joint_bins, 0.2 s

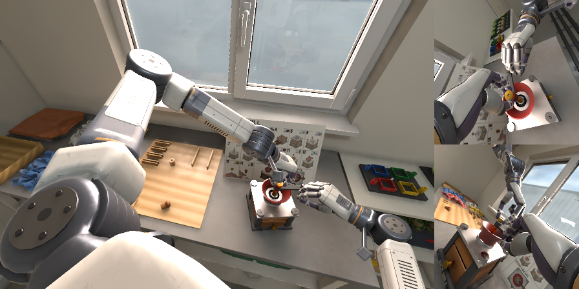R joints 32 7 -28 64 102 -69 -87, 551 66 184, 1 72 -70, 0 70 72, 2, tips 15 38 124, 21 55 126, 4 55 126, -12 56 122, -27 58 109. L joints 99 47 -125 111 55 -32 48, 530 152 217, 0 1 -100, -80 59 1, 17, tips 15 -31 124, 24 -64 126, 6 -62 125, -10 -41 57, -22 -41 52. Torso joints 889. Base. Camera 110 57 755, 53 49 -69, 68 -74 0

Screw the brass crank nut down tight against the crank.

128 128 128 128 128 128 129 6 128 128 128 128 128 128 128 128 128 128 128 128 128 128 128 143 121 107 119 181 156 62 6 128 131 129 128 126 128 128 127 128 128 127 127 128 128 128 128 128 128 128
